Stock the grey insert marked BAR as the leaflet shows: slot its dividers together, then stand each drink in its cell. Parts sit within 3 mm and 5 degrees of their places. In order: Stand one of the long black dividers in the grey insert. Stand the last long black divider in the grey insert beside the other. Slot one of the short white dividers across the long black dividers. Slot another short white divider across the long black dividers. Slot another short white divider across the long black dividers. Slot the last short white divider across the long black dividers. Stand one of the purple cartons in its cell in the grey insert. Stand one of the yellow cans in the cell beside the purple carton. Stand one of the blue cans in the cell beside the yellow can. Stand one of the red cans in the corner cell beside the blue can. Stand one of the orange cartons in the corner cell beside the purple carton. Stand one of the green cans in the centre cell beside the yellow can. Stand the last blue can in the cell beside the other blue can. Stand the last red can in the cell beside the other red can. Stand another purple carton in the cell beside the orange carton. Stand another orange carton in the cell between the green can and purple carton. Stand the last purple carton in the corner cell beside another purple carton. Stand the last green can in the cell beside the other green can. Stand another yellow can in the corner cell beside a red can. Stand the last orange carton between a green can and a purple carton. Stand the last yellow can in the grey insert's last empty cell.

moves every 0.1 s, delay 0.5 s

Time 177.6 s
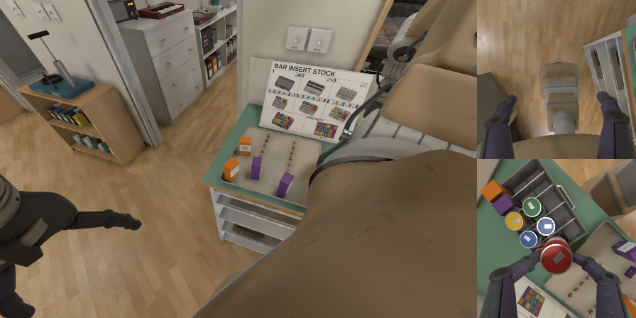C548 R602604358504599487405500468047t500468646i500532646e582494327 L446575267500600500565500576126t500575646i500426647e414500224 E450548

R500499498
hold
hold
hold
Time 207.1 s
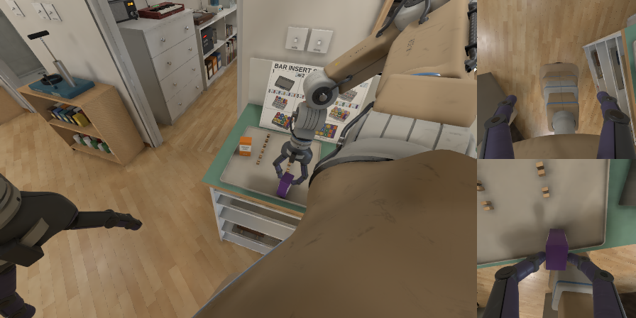C548 R543630343493599489583500444030t500476646i500523646e582518342 L446575267500600500565500576126t500575646i500426647e414500224 E450548

R482448523e485467490
R471452530e477476498
R465466520e474486505
R466483504499499501500e476494507
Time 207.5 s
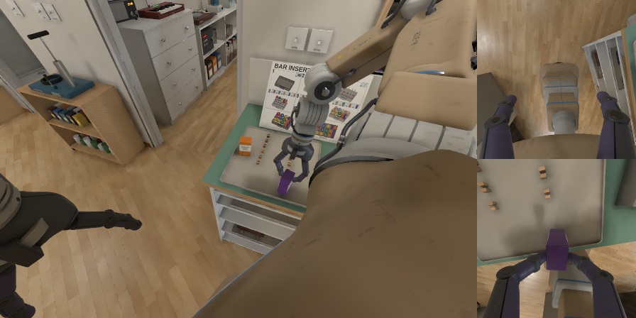C548 R542623345493599489583500444029t500478646i500523647e581510340 L446575267500600500565500576126t500575646i500426647e414500224 E450548

R476495495
R487501491
R495502493
hold
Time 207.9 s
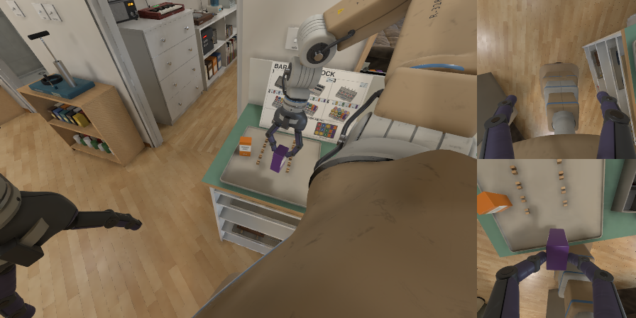C548 R531604355493599489583499444029t500477646i500523646e573499338 L446575267500600500565500576126t500575646i500426647e414500224 E450548

hold
hold
hold
hold
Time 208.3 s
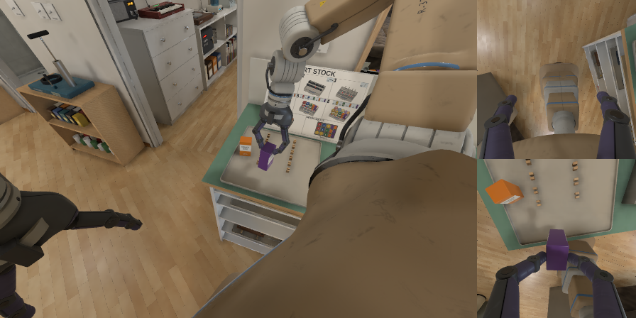C548 R524604353493599488584500445029t500477646i500523646e568498339 L446575267500600500565500576126t500575646i500426647e415499224 E450548

B496498500
B489495500
B481492500
B473489500
B465486500
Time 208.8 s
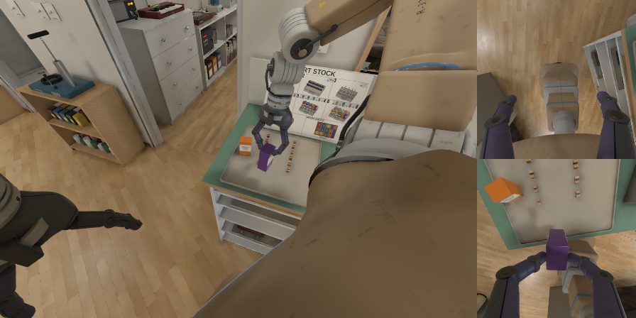C548 R524604353492599488584500445029t500477646i500523646e568499339 L446575267500600500565500576126t500575646i500426647e415500224 E450548

B458483500
B453481500
B446479500
B442477499
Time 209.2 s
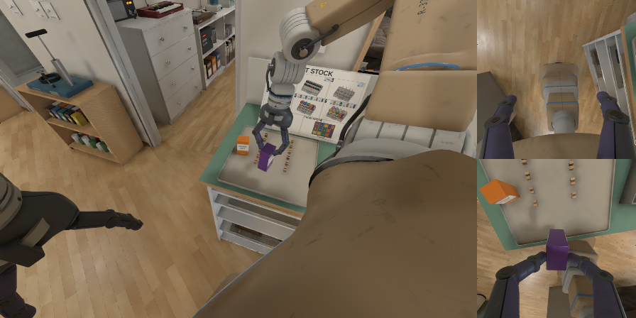C548 R525604353492599488584500445029t500477646i500523646e572499338 L447575267500600500565500576126t500575646i500426647e417499223 E450548

B439475499
B437474500
R499498499 B434473500
B434473500
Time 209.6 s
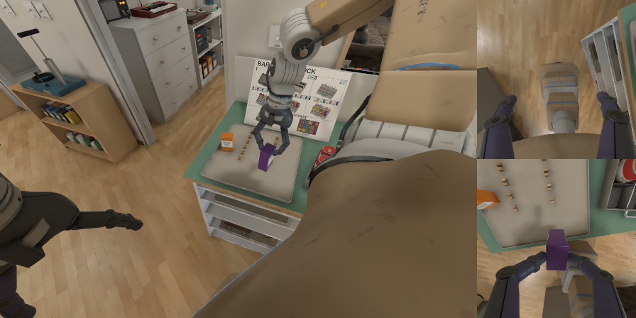C548 R525604353492599488584500445029t500477646i500523646e573499338 L447575267500600500565500576126t500575646i500426647e418499223 E450548

B435474500
B438475500
B441476500
B444477499
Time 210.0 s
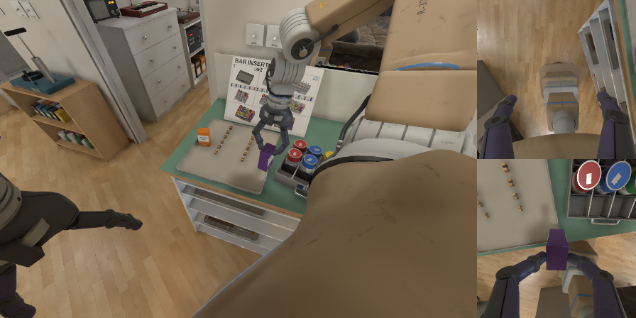C548 R525604353492599488584500445029t500477646i500523646e573499338 L446575267500600500565500576126t500575646i500426647e419499223 E450548

B450479499
B454481500
B461485500
B469488500
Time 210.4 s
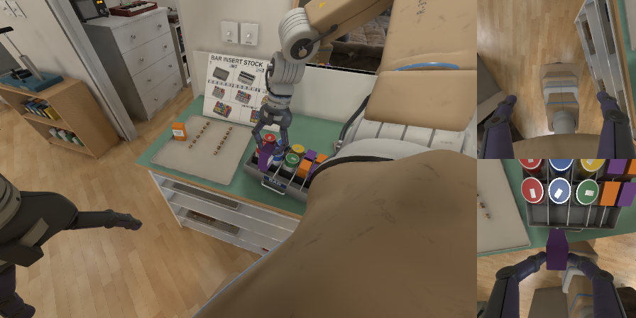C548 R524604353492599488584500445029t500477646i500523646e571498339 L446575267500600500565500576126t500575646i500426647e418500223 E450548

B476490500
B485493500
B492496500
hold
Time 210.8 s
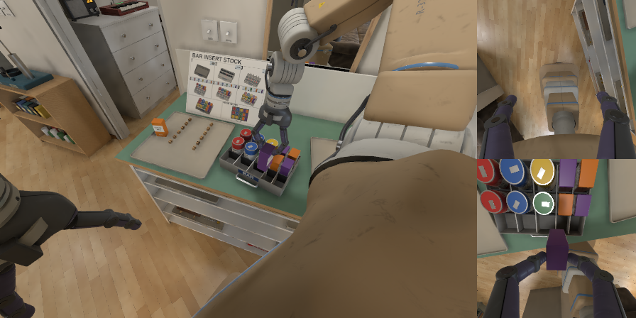C548 R524604353492599488584500445029t500477646i500523646e569499339 L446575267500600500565500576126t500575646i500426647e415500224 E450548

hold
hold
hold
hold
